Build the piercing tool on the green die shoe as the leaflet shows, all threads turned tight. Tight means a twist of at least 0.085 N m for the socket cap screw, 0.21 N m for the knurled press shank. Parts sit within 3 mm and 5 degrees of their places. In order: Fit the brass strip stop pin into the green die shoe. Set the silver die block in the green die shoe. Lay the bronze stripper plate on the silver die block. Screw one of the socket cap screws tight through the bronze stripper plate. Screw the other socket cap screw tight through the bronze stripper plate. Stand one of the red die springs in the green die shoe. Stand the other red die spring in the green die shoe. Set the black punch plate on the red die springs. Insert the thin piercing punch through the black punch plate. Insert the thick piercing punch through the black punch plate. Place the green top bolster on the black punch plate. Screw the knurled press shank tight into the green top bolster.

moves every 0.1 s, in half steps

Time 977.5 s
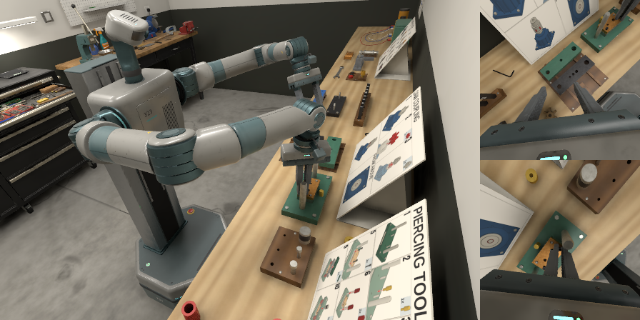C536 R537645398500600501400500507008e462572357 L565626487522589460413500451071e519590590

R499500498498652501500e501478512
R499500498500614500500
R499500498500570500500
hold
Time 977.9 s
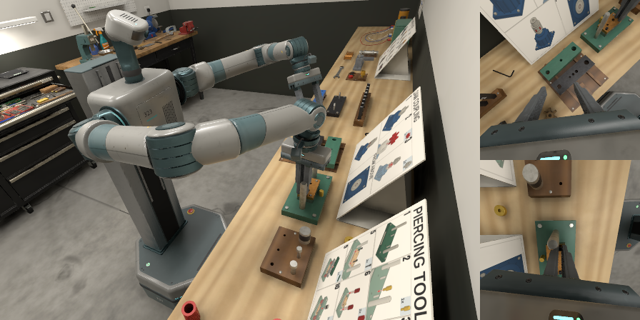C536 R537645398500600500421500561008e462569358 L565626487522589460413500451071e519590590

hold
hold
hold
hold
R499500498500500500510
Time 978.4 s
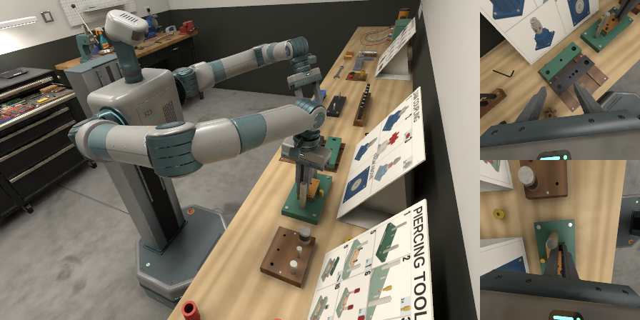C536 R537645398500600500423500563008e462568358 L565626487522589460413500451071e519590590

R499500498500500500507
hold
hold
R496498498500492500500
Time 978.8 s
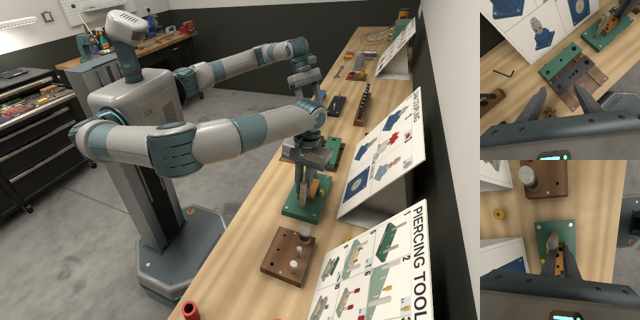C536 R537645398500600500423499564015e462569358 L565626487522589460413500451071e519590590

R496498498500454500500
R496496498500410500500
R497496500502374499500
R497496500502356499500
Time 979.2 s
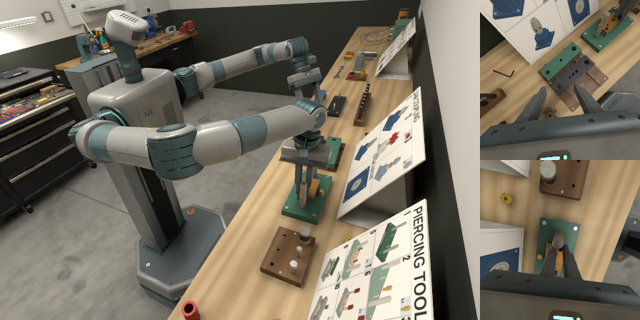C536 R537645398499600500406499534015e462570358 L565626487522589460413500451071e519590590

R497496500502350499500
R497496500500346497500
R496498501502346499500
R496498501500344497500
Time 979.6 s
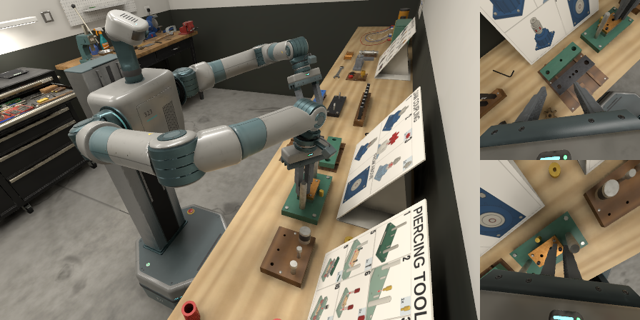C536 R537644398500600501410500457015e462573357 L565626487522589460413500451071e519590590

R496496498500346500500
R497496500499346498500
R497496500500346500500
R496498501502344499500e504510502
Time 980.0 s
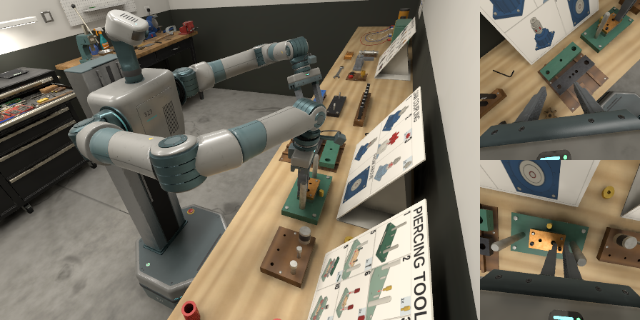C536 R537644398500600500468500405015e463576356 L565626487522589460413500451071e519590590

R497498500502344499500
R496498498502344499500
R497498500502346499500
R497498500500346500500
